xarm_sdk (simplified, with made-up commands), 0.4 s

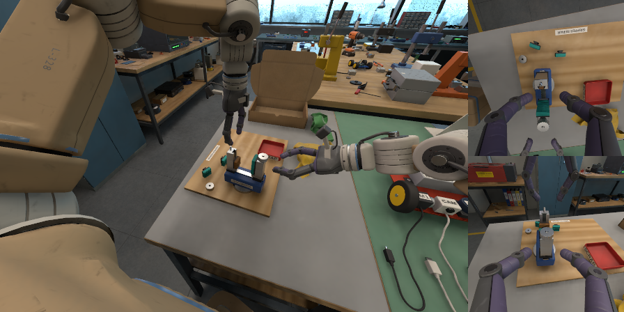R 462 136 166, -7 87 -50, 100 8 0, 46, tips 0 -32 145, 0 31 147. L 452 290 202, 0 1 -100, 99 17 0, 44, tips 0 31 146, 0 -30 146. Base. Head 34 41. Camera 97 49 500, 62 42 -66, 57 -82 0
right.set_servo_cartesian([461.8, 136.4, 166.3, -179.9, -60.3, 94.6])
right.set_gripper_position(313)
right.move_thumb(0.0, -31.7, 145.5)
right.move_index(0.0, 31.3, 146.7)
left.set_servo_cartesian([452.2, 289.7, 202.5, 179.8, -0.3, 99.8])
left.set_gripper_position(296)
left.move_thumb(0.0, 30.6, 145.6)
left.move_index(0.0, -29.9, 146.1)
base.move(0.0, 0.0, 0.0)
head.move(34.4, 41.2)

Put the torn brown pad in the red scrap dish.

right.set_servo_cartesian([461.8, 136.3, 166.3, -179.9, -60.3, 94.5])
right.move_index(0.0, 31.1, 146.7)
left.set_servo_cartesian([444.8, 275.4, 192.7, 180.1, -0.1, 99.8])
left.set_gripper_position(295)
left.move_thumb(0.0, 30.6, 145.3)
left.move_index(0.0, -30.1, 146.3)
base.move(0.1, 0.0, 0.0)
